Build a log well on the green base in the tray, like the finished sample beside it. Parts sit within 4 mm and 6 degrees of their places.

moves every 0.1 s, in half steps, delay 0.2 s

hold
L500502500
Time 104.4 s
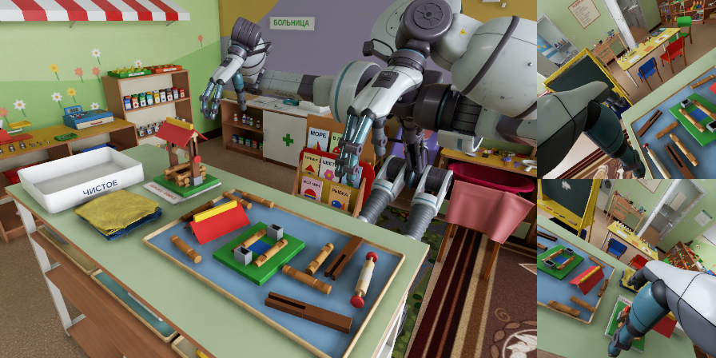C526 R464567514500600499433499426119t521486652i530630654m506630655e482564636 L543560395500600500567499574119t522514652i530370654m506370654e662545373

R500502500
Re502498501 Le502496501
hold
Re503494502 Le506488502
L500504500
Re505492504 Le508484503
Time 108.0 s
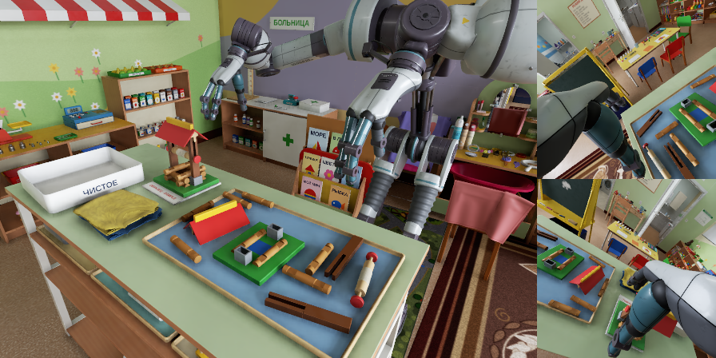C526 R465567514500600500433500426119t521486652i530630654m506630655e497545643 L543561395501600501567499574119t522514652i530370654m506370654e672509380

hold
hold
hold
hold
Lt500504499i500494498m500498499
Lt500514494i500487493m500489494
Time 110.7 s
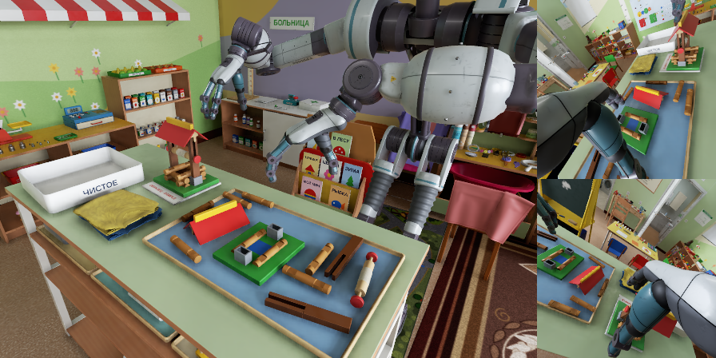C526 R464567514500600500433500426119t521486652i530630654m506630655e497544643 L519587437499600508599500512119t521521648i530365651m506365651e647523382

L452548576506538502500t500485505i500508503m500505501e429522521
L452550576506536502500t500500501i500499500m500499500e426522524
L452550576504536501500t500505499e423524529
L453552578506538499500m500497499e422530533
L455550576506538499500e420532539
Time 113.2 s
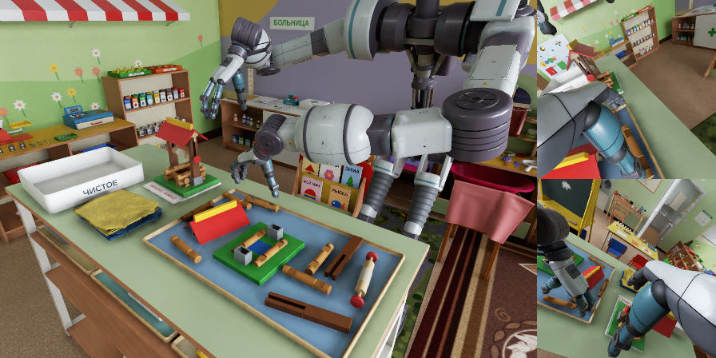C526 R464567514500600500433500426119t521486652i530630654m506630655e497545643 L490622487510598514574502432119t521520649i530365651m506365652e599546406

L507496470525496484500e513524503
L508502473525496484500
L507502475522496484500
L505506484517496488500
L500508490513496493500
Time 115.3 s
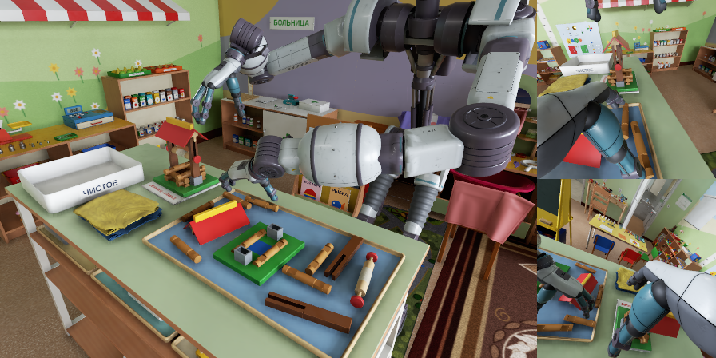C526 R461568500502600497418499443119t521486652i530630654m506630655e488551628 L485622478516589543590504457119t521520649i530365651m506364652e604554406

R484506422496536499500e477542385 L465498493492464501500e481448488
R481502423497536500500e484540382 L462494494492464501500e476446495
R483504424497536500500 L461496495490464503500
R484502422494536501500 L461494495490464503500
R484504422496536502500 L462496496490466500500
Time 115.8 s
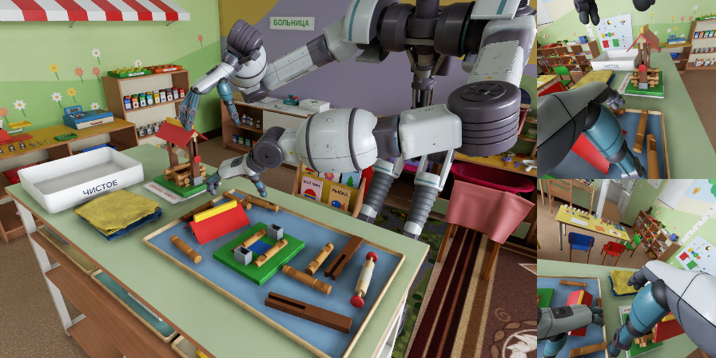C526 R456568480502600493404500472119t521486652i530630654m506630655e483564598 L475621475502592539599503487119t521520649i530365651m506364652e600542404

R484504422497536500500 L464496495491464498500e477508517
R484506422497536500500 L461496495491464498500
R484506422496536502500e494486405 L459496494491464498500
R485506421496536502500e472440428 L459498494490464497500
R483504424496536502500e458406440 L458498496490464497500
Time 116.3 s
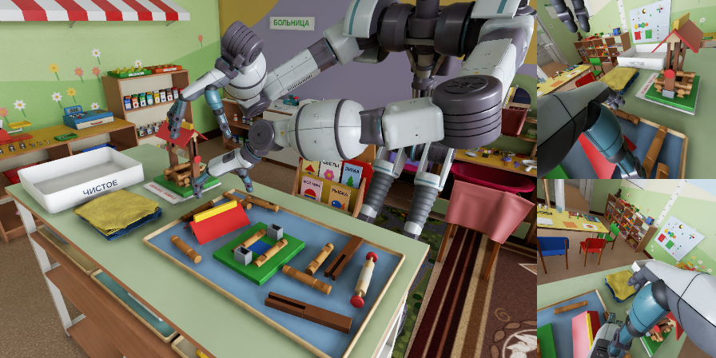C526 R452569459499599489400500505119t521486652i530630654m506630655e483570567 L464619474492595531598502519119t521520649i530365651m506364652e594540407

R483506427496536502500e462400438 L458500496490464497500
R483508427496536502500e472408431 L461502495491464496500
R484508422496536502500e485418421 L459500494491464496500
R484508422496534502500e498430413 L459502494491464496500
R485510423496534502500e511444410 L461506495492464494500e454530563
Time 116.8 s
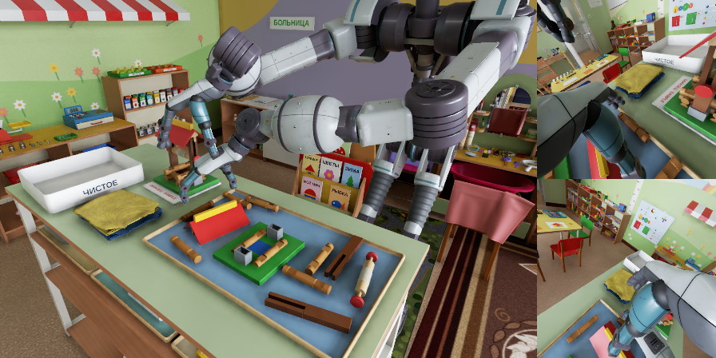C526 R447570438493599488408498538119t521486652i530630654m506630655e474549548 L453619472486597521587502549119t521520649i530365651m506364652e585544417

R487512435495532504500e518460418 L467510497492466494500e463538565
R491518453496524502500e517480438 L478518499494474495500e470528553
R495514471499514502500e514494463 L487512497495482496500
R498508489499506502500e508500483 L496508499
Re501502498
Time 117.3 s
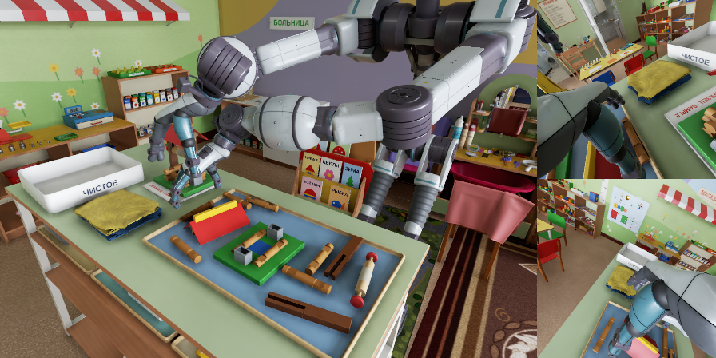C526 R443574422488598487421499562119t521486652i530630654m506630655e477536526 L444621470486598512570501571119t521520649i530365651m506364652e574549431

hold
hold
hold
hold
hold
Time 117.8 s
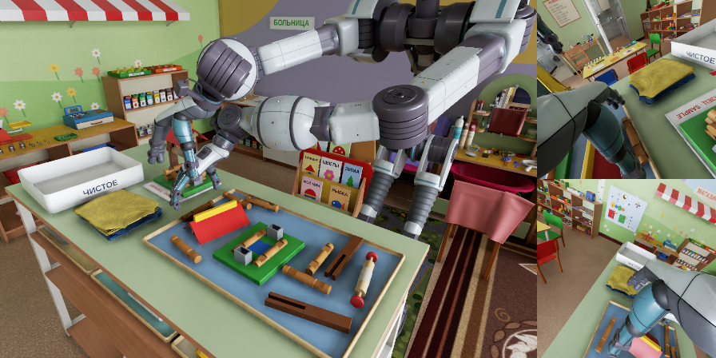C526 R443574421487598487422498563119t521486652i530630654m506630655e478536524 L444621471487599511569501573119t521520649i530365651m506364652e573550433

R500500500
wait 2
R500480500e493476500 L502520501
R500460500e488454499 L503538502
R500448500e487444500 L503544502e507538518
R500452500e490448500 L499538502t500497501i500502501m500502501e510546523
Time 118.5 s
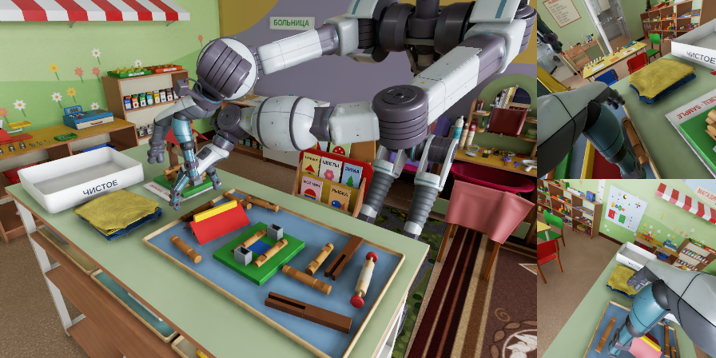C526 R443573421487598487422498563119t521486652i530630654m506630655e477534524 L444623471487599511569501573119t521520649i530365651m506364652e573550433

R500464500e493460500 L500532503t500494503i500505503m500505503e505538519
R500474500e496474499 L499520502
Re498488499 L499510502t500496501i500502501m500501500
Lt500498501i500501501m500501501
hold
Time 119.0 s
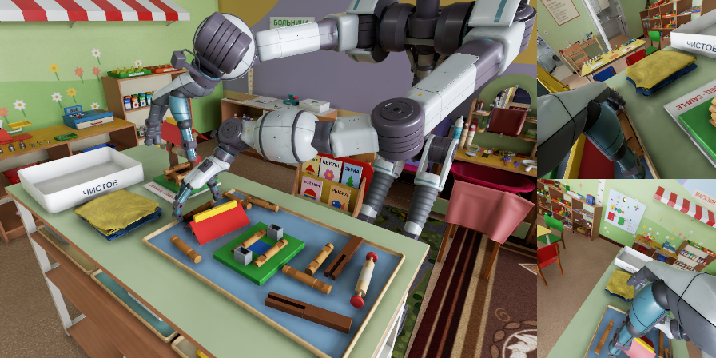C526 R443562421487598487422498563119t521486652i530630654m506630655e475522524 L444632471487599511569501573119t521515651i530369653m506369654e575559438

Lt500501500i500501501m500501501
Lt500497501i500504501m500504500
Lm500503500
Lt500499500i500499500m500501500
Lt500498501i500501501m500503500
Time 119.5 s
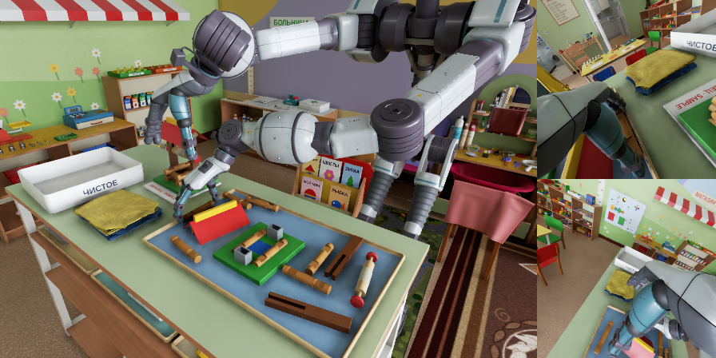C526 R443562421487598487422498563119t521486652i530630654m506630655e475522524 L444632471487599511569501573119t521514652i530372654m506370655e575559438

Lt500497501i500503501m500501500
L500502500t500491502i500508502m500502500
Lt500486503i500508501m500503500
Lt500484503i500506501m500505501
Li500501500m500508501
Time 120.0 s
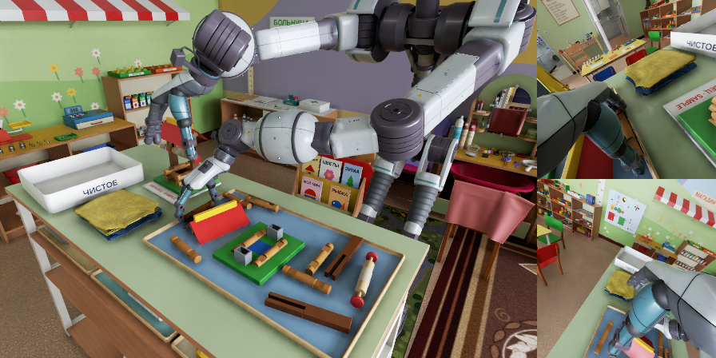C526 R443562421487598487422498563119t521486652i530630654m506630655e475522524 L444632471487599511569501573114t522510653i530378656m506372654e575559438

Lm500510501
Lt499490502i500496499m500512501
Lm501512501
hold
hold
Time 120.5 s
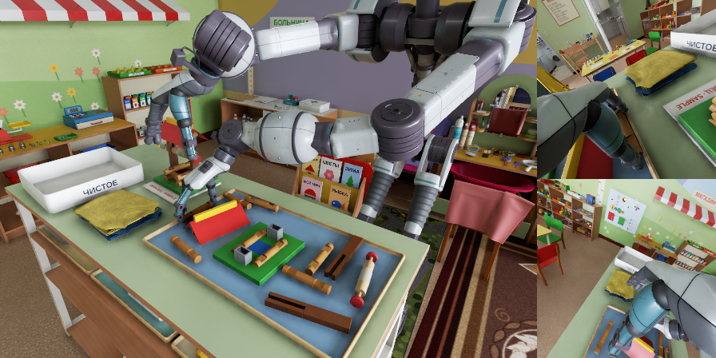C526 R443562421487598487422498563119t521486652i530630654m506630655e475522524 L444632471486598511569502573106t522505654i529387658m505370654e575559438

L500476500500504500500
L502450497500510500500
L508434486500520500500t499491501i500498499m501510501e515464454
R501498498 L518440476500530500500e526462439
L527448465500536500500e539464432
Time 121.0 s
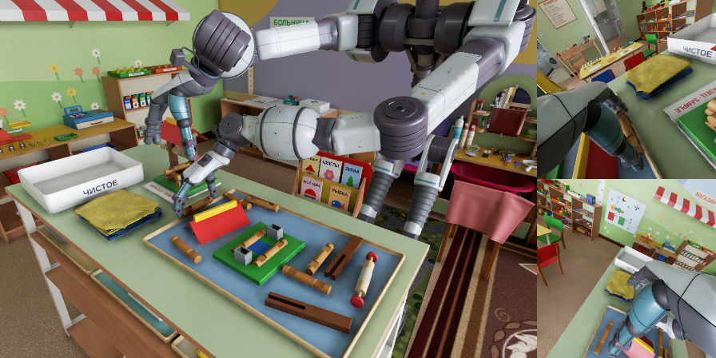C526 R443562421487598487422498563119t521486652i530630654m506630655e475522524 L445624470487599511574502567106t522505654i529388658m506370654e576555432

L533458457501538498500e548468431
L536466452501538498500e551470433
L539472452503538500500e551472436
L540476450503538500500e553472440
L540478448502538501500e551472446
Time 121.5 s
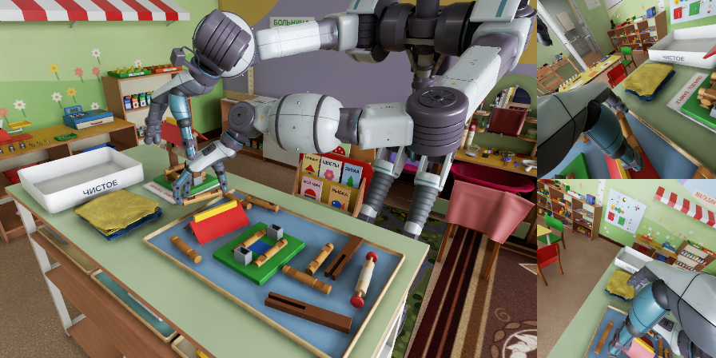C526 R443562421487598487422498563119t521486652i530630654m506630655e475522524 L453613460492599515592502539105t522505654i529390658m506370654e588546415

L542482449502536501500e549474452
L543486447501536498500
L541488446501538498500
L541490446503538500500
L541492446503538500500t499490502m500511502
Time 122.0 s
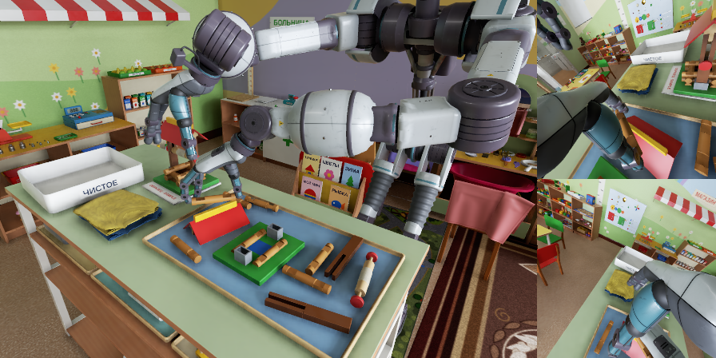C526 R443562421487598487422498563119t521486652i530630654m506630655e475522524 L463609448496599516600502509105t522505654i529390658m506370654e598541404

L542494444501536498500
L543498447501536498500
L543502447501538498500e526508489
L543504447501538498500e520510493
L542506449500538500500t499491502m501510501e515514497
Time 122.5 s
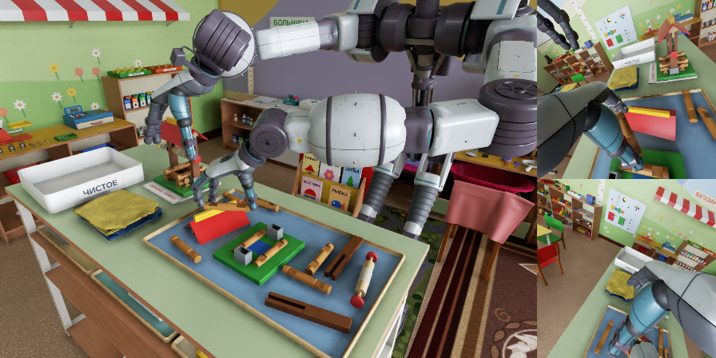C526 R443562421487598487422498563119t521486652i530630654m506630655e475522524 L475607434502599517597502475105t521506654i529390658m505370655e609540398

L542512449501536498500e509518502
L542518449501536498500e502516504
L538528454501538498500
L532538461501536498500
L521542473500530497500
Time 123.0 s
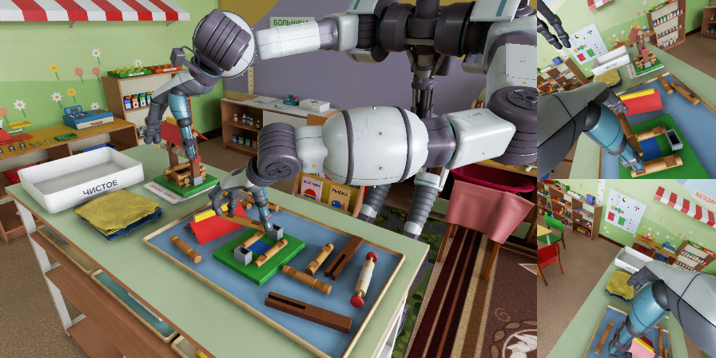C526 R443562421487598487422498563119t521486652i530630654m506630655e475522524 L486610420507598516583503444105t521506654i529390658m506370655e613543397

L511538486498524499500
L502524497498514499500
hold
hold
hold
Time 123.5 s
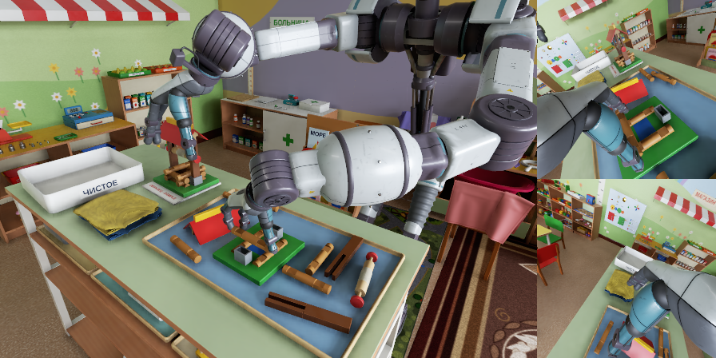C526 R443562421487598487422498563119t521486652i530630654m506630655e475522524 L490618415511598514569503428105t521506654i529390658m506370655e608548401

hold
L500500500
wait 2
L499510502
L498522503
L498532503
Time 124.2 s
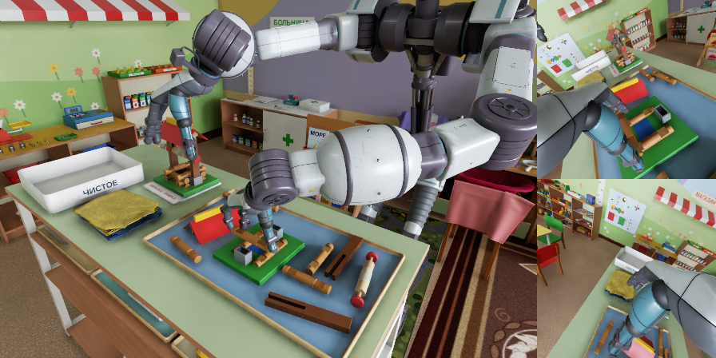C526 R443562421487598487422498563119t521486652i530630654m506630655e475522524 L490618415511598514569502428105t521506654i529390658m506370655e608548401

L499532502
L500530500t498491501i500496499e492508507
L500524500
L500516500500500500500
L499512502t499493501i500494499m501508501
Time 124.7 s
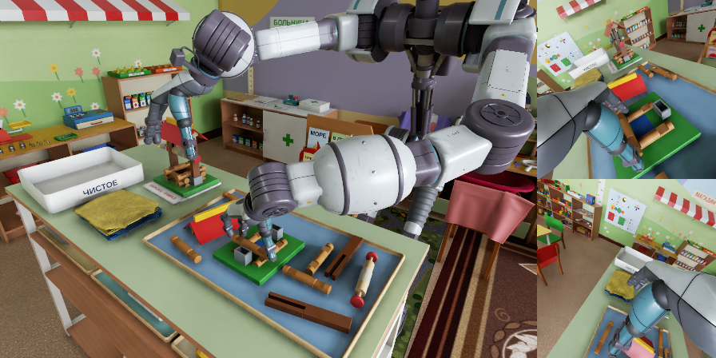C526 R443562421487598487422498563119t521486652i530630654m506630655e475522524 L489626416511598514569502428105t521506654i529391658m506370655e606551404

Lt500498501i500498500m500503501
L499504502t500501500i500499500m500499500
hold
Lt500501500i500499500m500499499
Lm500499499
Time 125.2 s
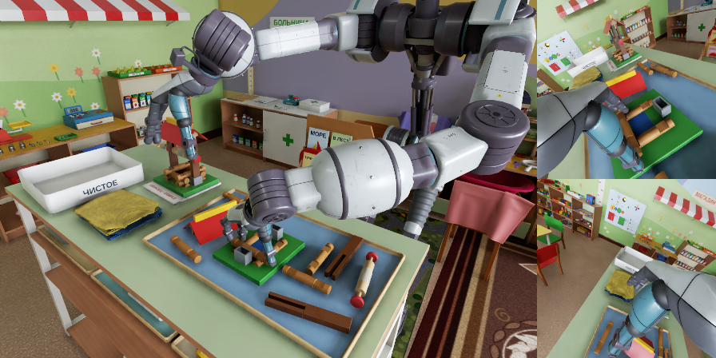C526 R443562421487598487422498563119t521486652i530630654m506630655e475522524 L489628416511598514569502428107t521507654i529390658m505370655e605552405

Lt501502499i500496499m500497497
Lt501508497i500487497m500493496
Lt500513495i500484495m500493496
Li501476493
Lt500505497i501484494m500499500
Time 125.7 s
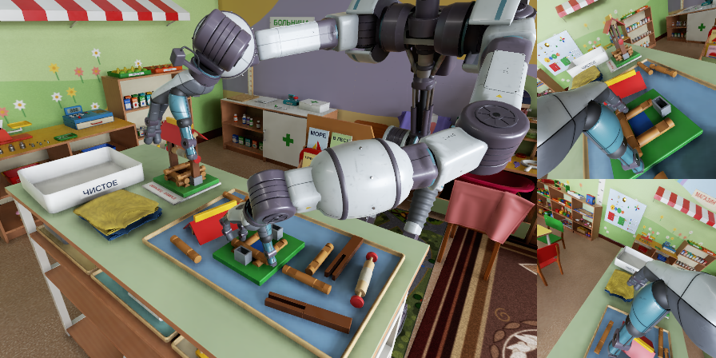C526 R443562421487598487422498563119t521486652i530630654m506630655e475522524 L489628416511598514569502428112t521510653i529388658m505366652e605552405

Lt500501499i500488495m500502501
Li500495497
L500494500t501501500
L501468496t500501500i500499499
L508442489t500499500i500501500
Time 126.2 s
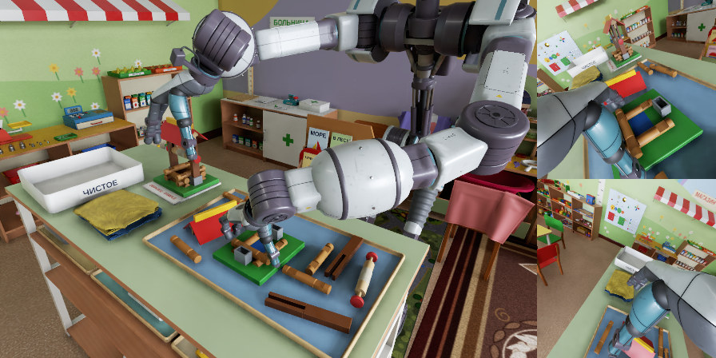C526 R443562421487598487422498563119t521486652i530630654m506630655e475522524 L489628416511598514569502428119t521520648i530365651m505363651e605552405

L540442470500498500500t500499500e550470460
L576462453501494498500m500501501e583480450
L596480440501494498500e599490452
L597490438502494501500e599496460
L593502445502494501500e593500470
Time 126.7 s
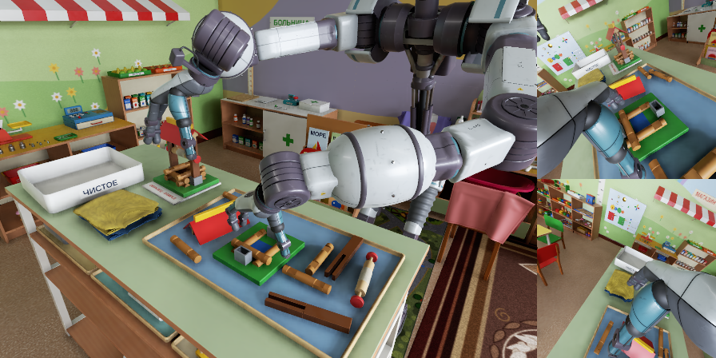C526 R443562421488598487422498563119t521486652i530630654m506630655e475522524 L497617410511598513570502429119t521519649i530365650m505363651e616547397

L585512452501496498500e580502478
L561518463501496498500
L537522478
L516514489
hold
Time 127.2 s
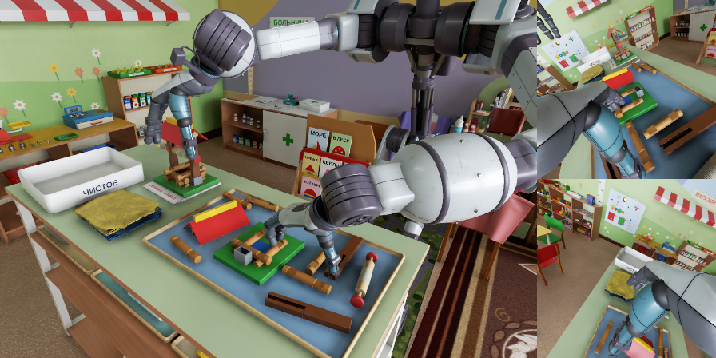C526 R443562421487598487422498563119t521486652i530630654m506630655e475522524 L519618397510598514574502433119t521519649i530365650m505364652e638547390

hold
hold
hold
hold
hold
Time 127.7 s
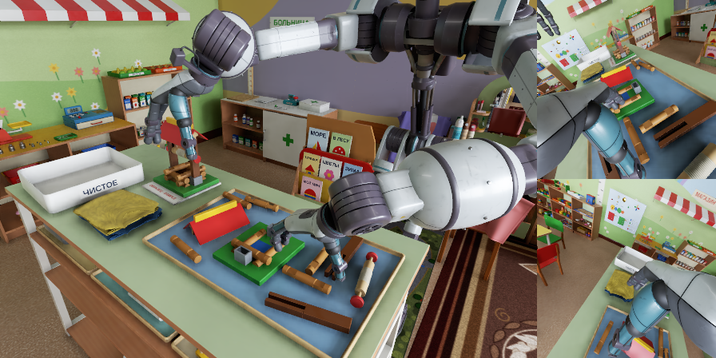C526 R443562421487598487422498563119t521486652i530630654m506630655e475522524 L521620395510598515574502433119t521519649i530365650m505364652e640548389

L499518504
L501534508498500499500
L502544507
R500500500 L500538500
L500530500
L503522500
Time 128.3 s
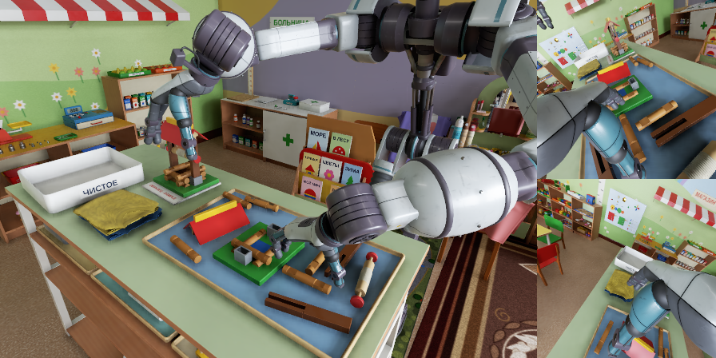C526 R443562421487598487422498563119t521486652i530630654m506630655e475522524 L522626396511598514574502433119t521519649i530365650m505364652e639551391

L508510493500500500500e504498498
L516502489e509494494
L518500486e514494495
L519502489
hold
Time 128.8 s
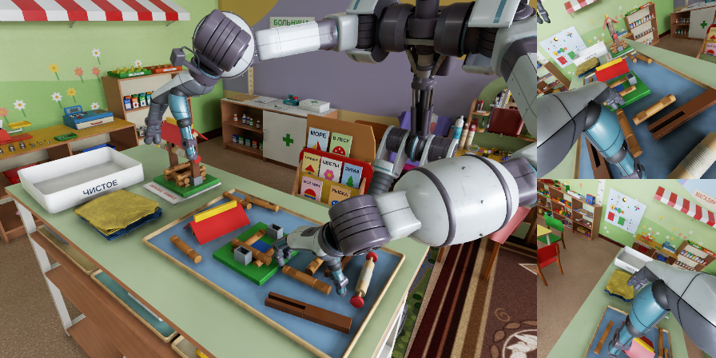C526 R443562421487598487422498563119t521486652i530630654m506630655e475522524 L524630395511598514574502433119t521519649i530365650m505364652e640552391

L500500500
L496500502
hold
hold
hold
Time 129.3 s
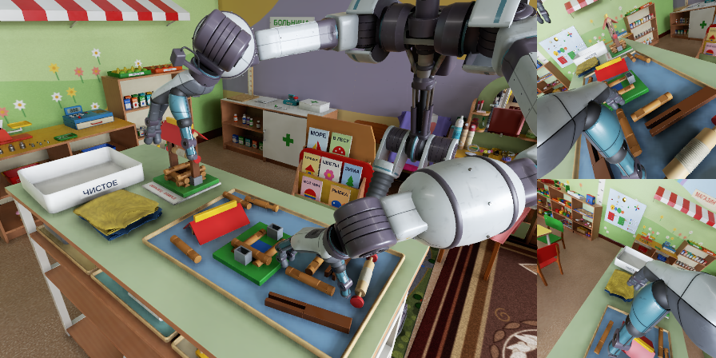C526 R443562421487598487422498563119t521486652i530630654m506630655e475522524 L525630394511598514574502433119t521519649i530365650m505364652e641552391

hold
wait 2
L500474500
L499450502
L493452500
L490476503
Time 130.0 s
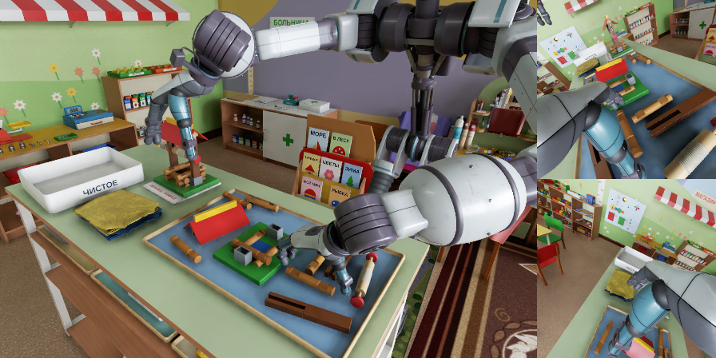C526 R443562421487598487422498563119t521486652i530630654m506630655e475522524 L525627394511598514574502433119t521519649i530365650m505364652e642552391

L492492501
hold
L500500500502500501500
hold
L500500500
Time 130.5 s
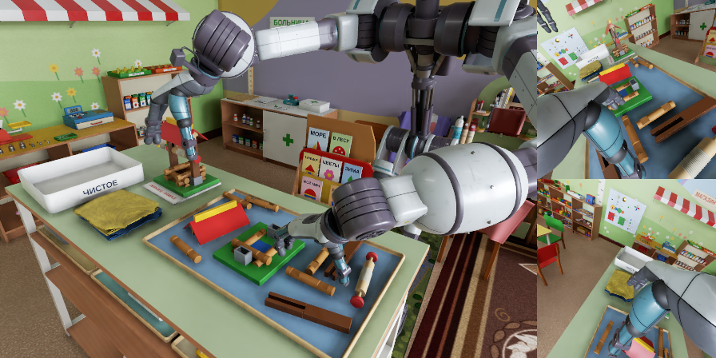C526 R443562421487598487422498563119t521486652i530630654m506630655e475522524 L523622394511598514574502433119t521519649i530365650m505364652e641549390

hold
hold
L502518501
L502536501e494510505
L503544502
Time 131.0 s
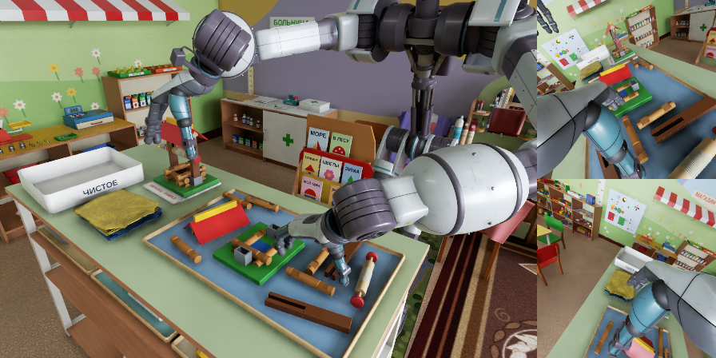C526 R443562421487598487422498563119t521486652i530630654m506630655e475522524 L523622394510598515574502433119t521519649i530365650m505364652e641549390

L500538503498500499500t500499501m500502501
L502532504t500496503i500503503m500506503
L502520501500500500500
L501508498t500495503i500505503
Lt500495502i500503501
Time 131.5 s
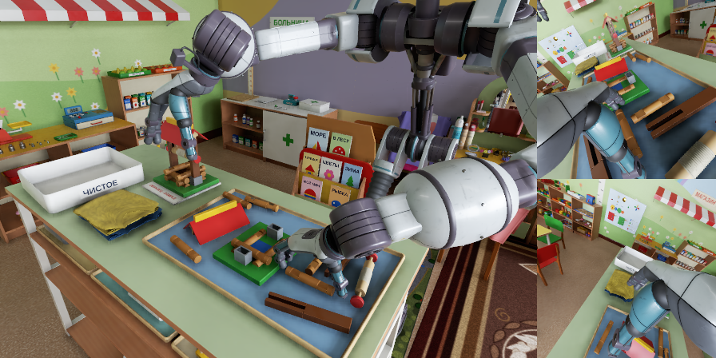C526 R443562421487598487422498563119t521486652i530630654m506630655e475522524 L524632395511598515574502433119t521518650i530365651m505367654e640553392

Lt500498501i500503501
Lt500498501i500504501m500503500
L500502500t500498501
hold
hold
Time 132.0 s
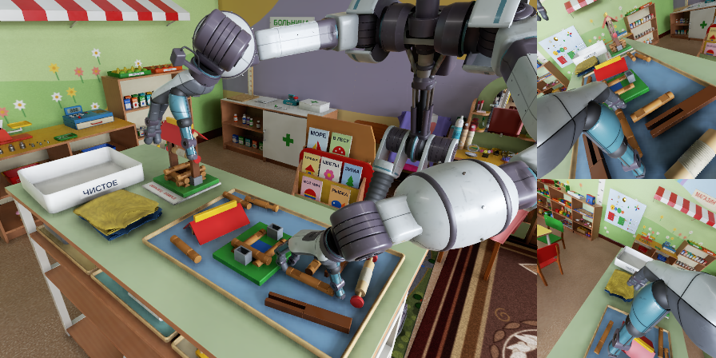C526 R443562421487598487422498563119t521486652i530630654m506630655e475522524 L524633395511598515574502433117t521512652i529377656m506372655e640554392

Lt500497501i500496499
Lt500492502i500499500m500503500
Lt500487503i500503501m500505501
Lt500487503i500506502m500506501
Li500506502m501509501
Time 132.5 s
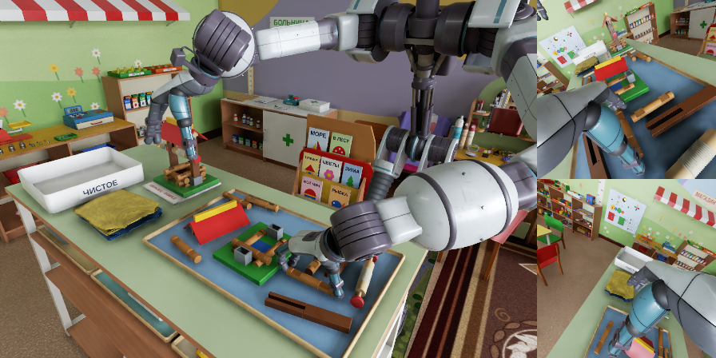C526 R443562421487598487422498563119t521486652i530630654m506630655e475522524 L524633395511598515574502433114t522509653i529376655m505372654e640554392

Lt499490502
hold
Lt498491502
hold
hold
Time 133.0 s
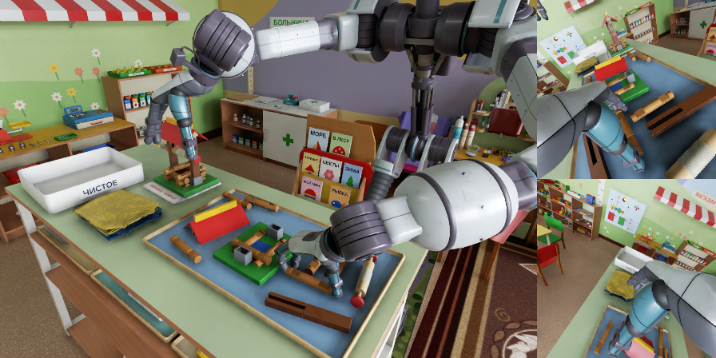C526 R443562421487598487422498563119t521486652i530630654m506630655e475522524 L524633395511598515574502433109t522506654i529383657m506371654e640554392

L498474503
L493448510
L476440532500502500500e490472490
L459452560501504498500e471480498
L446464577501506498500e458490506
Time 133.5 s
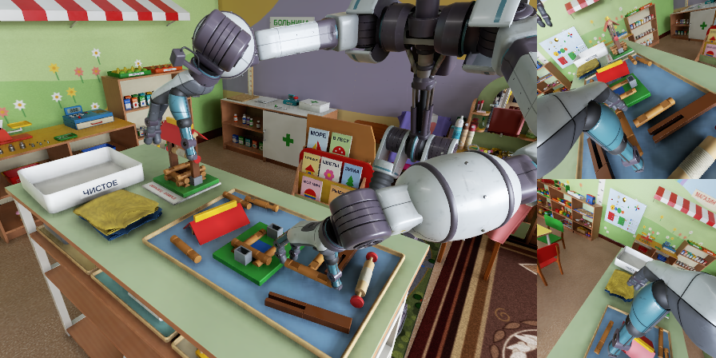C526 R443562421487598487422498563119t521486652i530630654m506630655e475522524 L523626396511598514574502433109t522507654i529383657m506371654e641552391

L443472577502506501500e453494509
L444480580503506500500e450498512
L447482580e448498516
L450490575500504500500e451502518
L455496566502504501500e455504519
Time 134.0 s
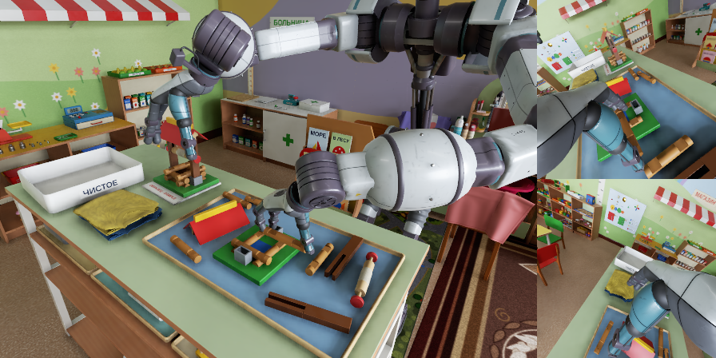C526 R443562421487598487422498563119t521486652i530630654m506630655e475522524 L509618417512598515571502429109t522507654i529383657m506371654e630548392

L468510549
L481514528500502500500
L492510511
hold
hold
